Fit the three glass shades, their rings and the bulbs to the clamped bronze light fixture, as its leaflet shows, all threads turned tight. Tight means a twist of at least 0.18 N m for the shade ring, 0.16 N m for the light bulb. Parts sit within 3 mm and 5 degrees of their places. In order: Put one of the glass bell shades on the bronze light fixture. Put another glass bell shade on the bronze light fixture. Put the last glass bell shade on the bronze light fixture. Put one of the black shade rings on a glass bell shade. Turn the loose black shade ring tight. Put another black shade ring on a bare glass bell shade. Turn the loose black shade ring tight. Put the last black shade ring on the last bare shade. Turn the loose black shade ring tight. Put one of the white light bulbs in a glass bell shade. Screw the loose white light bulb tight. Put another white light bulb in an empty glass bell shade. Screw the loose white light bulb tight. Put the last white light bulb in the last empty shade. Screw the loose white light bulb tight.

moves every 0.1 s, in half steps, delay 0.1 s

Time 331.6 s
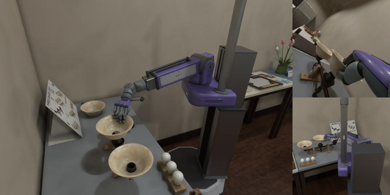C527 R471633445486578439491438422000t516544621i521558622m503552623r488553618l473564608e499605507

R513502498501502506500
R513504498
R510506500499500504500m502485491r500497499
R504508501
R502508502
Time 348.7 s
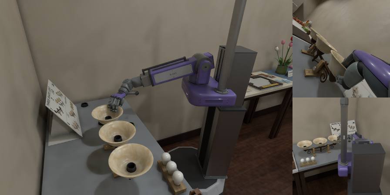C527 R455643489478580444475440424021t514531621i520569623m504564622r487563620l473575607e493612540

R501492504l500501500
R505476513500502500500t500496501i501503500m500504500r500505500l500504500
R510462522502504500500t500493501i500507500m500508500r500507500l500507499
R511454527504504501500t500492501i500508500m500509500r500508500l500507499
R507458526506506499500i500505500l500504499
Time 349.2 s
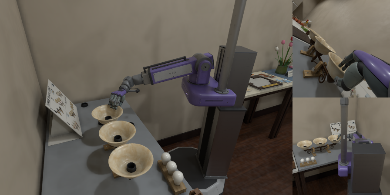C527 R456638491477580445473440424033t515524622i521574623m504571623r487571620l472580607e495608542

R497464524512508500500i500501500l500501500
R486472520518512502500i500498500l500499500
R475476522526514501500l500498501
R467480522531518500500l500498501
R458484524532522502500l500497501
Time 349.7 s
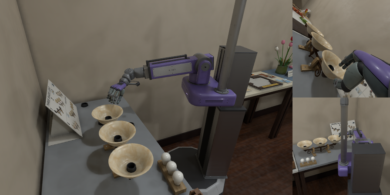C527 R453630497473588460466453419040t515520622i521575623m504575623r487575620l472581606e497597543

R450492527529526506500
R439504531525528509500l500497501
R430520533519528508500
R424542536510528502500
R426560532502528492500
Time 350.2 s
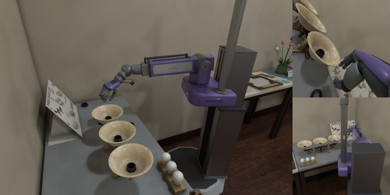C527 R438632505464592486450468420040t515520622i521575623m504575623r487575620l472578607e493591538

R438566524498524479500
R454564515500518469500
R467558510505514466500
R478554506511512467500
R487548504512510470500
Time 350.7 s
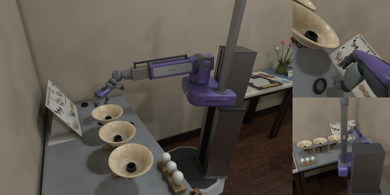C527 R425648510483598493431483430040t515520622i521575623m504575623r487575620l472577607e477599538

R491542502511508474500
R496540501508504481500
R500534500504502489500
R502520500
R502506500
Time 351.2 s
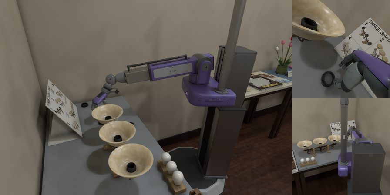C527 R424659510500600500426500432040t515520622i521575623m504575623r487575620l472577607e467604534

hold
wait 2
Rt500498500i500502500m500498499
Rt500491501i499511500m501488495r501493498l501498500
Rt500481501i497520498m501473484r501478490l503483499
Rt500475500i495524496m502469474r503463474l506467488
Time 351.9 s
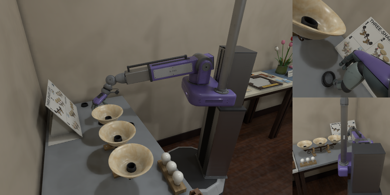C527 R424659510500600500426500432044t515515623i520581623m504568620r487572619l473576607e467604534

Rt501479498i496518495m502476475r503466465l508463473
Rt501487498m502487480r503478469l507473466
Rm501494489l504488477
Rt500498500m500497493
Rt500501500i500499500r500499498l502498494
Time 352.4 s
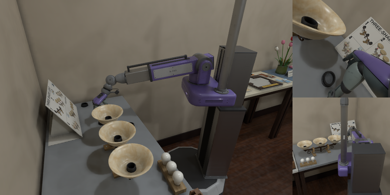C527 R424659510500600500426500432064t515491622i516603619m506538589r491532579l480534575e467604534

R502514502t500505500i500496501r500500499l502499496
R502534502t500509500i500493502
R502550502t500511500i500491503
R502552500t499511500i499493502
R502550500t499511500i499494501
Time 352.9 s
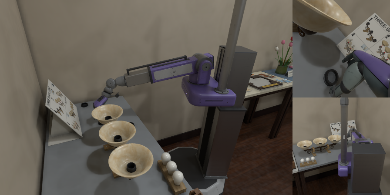C527 R424667510500600500426500432050t515500622i516595621m506537587r491531578l481532571e466609534

R502546500t500511500i500494501
R502538502t500509500i500492501
R502526502t500506500i500492501
R502514502t500504500i500491501
R502506500t500504500i500490501
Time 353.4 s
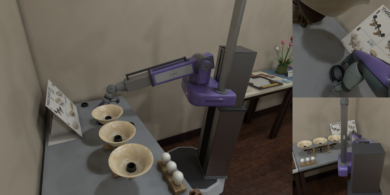C527 R424677510500600500426500432032t515514622i515584623m506537587r491531578l481532571e466619534

Rt500504500
Rt500499500i499500500
Rt501502499i500494500m500499498r500499498l501500498
R502498502t501509498i501487499m500498496r500499496l502499496
Rt502514497i502483498m500498496r500499496
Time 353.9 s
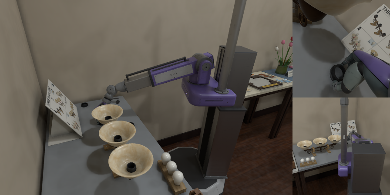C527 R424677510500600500426500432028t515514622i515579623m506536586r491531577l481532570e466620534

Rt501515498i502485499m500498496r500499496l502499496
Rt501522496i502480497m501498496r500499496l502499496
Rm501499496r500499496
Rm500499496r500499496l501500496
Rt501520496m500499496r500499496l501500496
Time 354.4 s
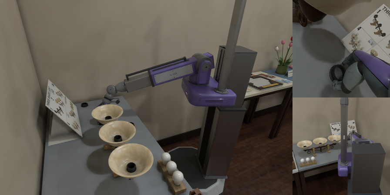C527 R424677510500600500426500432025t515515622i516577623m507534580r492530572l483530564e466620534

Rm500499496r500499496
Rm500499496r500499496l501500497
Rm500499496r500499496
hold
Rm500500497r500500497l500501498
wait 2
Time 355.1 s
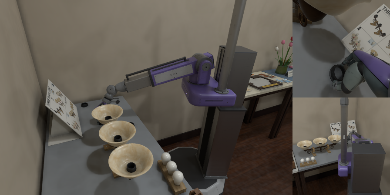C527 R424677510500600500426500432024t515515622i515577623m507532572r492528566l483531557e466620534

R502478500m500500498r500501498
R502456500500498500500
R502428500500494500500
R502412500500488500500
R502396498500482500500
R503388495500476500500
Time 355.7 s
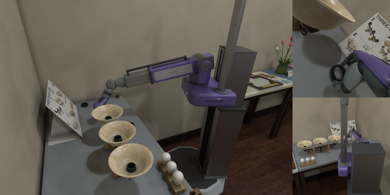C527 R424665510500600500429500429024t515515622i515577623m507532570r492529564l483531556e466609534

R507386487500472500500
R510384480498470500500
R516392469498466498500
R523400458498464498500
R529426447500462500500
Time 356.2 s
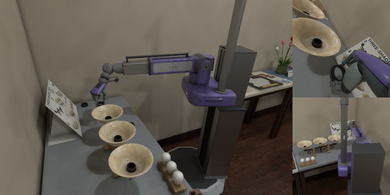C527 R426637506500600500448500415024t515515622i515577623m507532570r492529564l483531556e463586534

R535448438500462500500
R540478431498460500500
R543498429498460498500
R545518427498460498500
R545528429498462498500
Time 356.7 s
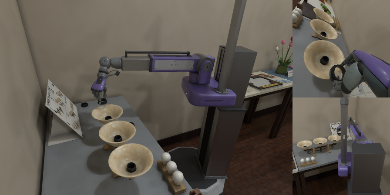C527 R435626490500600500479500402024t515515622i515577623m507532570r492529564l483531556e462577522

R544540435498466500500
R540544441500470500500
R528534461500482500500
R514518482
R504512499
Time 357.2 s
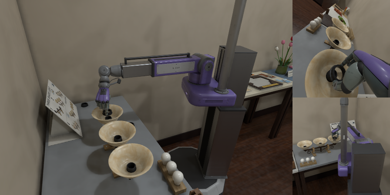C527 R444636474500600501506501400024t515515622i515577623m507532570r492529564l483531556e463584508

R502512502498500500500
R502510502
R502504502
hold
hold
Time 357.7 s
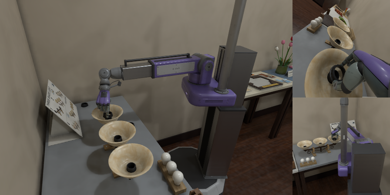C527 R445639474500600500507500400024t515515622i515577623m507532570r492529564l483531556e463587508

hold
hold
hold
hold
R503496505
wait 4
R500504502
R500508502
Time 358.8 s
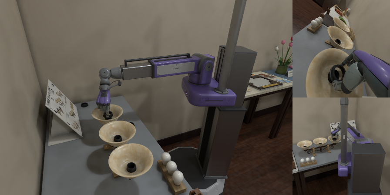C527 R445638474500600500507500400024t515515622i515577623m507532570r492529564l483531556e464587509

R500510502
R502510502
R502510502
R504510503
R502510502
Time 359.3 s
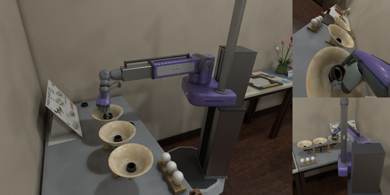C527 R445641474500600500507500400024t515515622i515577623m507532570r492529564l483531556e463589509

R502510502
R502508502
R502506502
R502506502
hold
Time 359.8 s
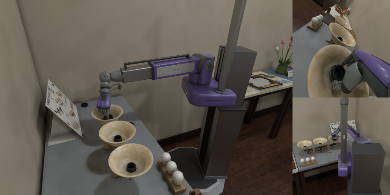C527 R445644474500600500507500400024t515515622i515577623m507532570r492529564l483531556e463592509

hold
R500502500500516500500
R500502502500536500500
R500500502500560500500
R500500502500578500500
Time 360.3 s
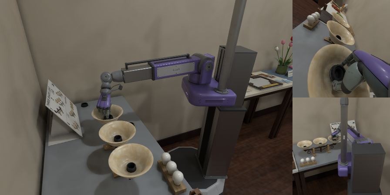C527 R445645474500600501496501400024t515515622i516576623m507532570r492529564l483531556e466592509

R500502502500592502500
R501500504500602502500
R501500504500608502500
R502500502500610502500t501521495r500500498
R502500502500610502500
